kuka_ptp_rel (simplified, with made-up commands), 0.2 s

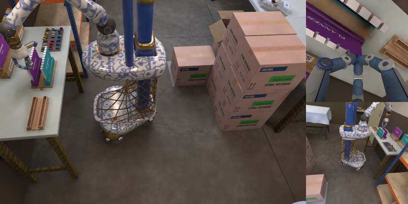R joints -10 31 11 97 -8 53 -68, 517 152 923, 0 -1 -100, -5 100 -1, 3, tips 0 -10 145, 6 7 145, -6 7 144. Torso joints 513. Base. Camera -18 1177 1915, -12 -58 -80, -99 12 6

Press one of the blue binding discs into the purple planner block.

GRIP(4.6)
SET_thumb({thumb_x 0.0, thumb_y -3.1, thumb_z -0.4})
SET_index({index_x 1.8, index_y 1.4, index_z -0.2})
SET_middle({middle_x -1.1, middle_y 0.3, middle_z -0.3})
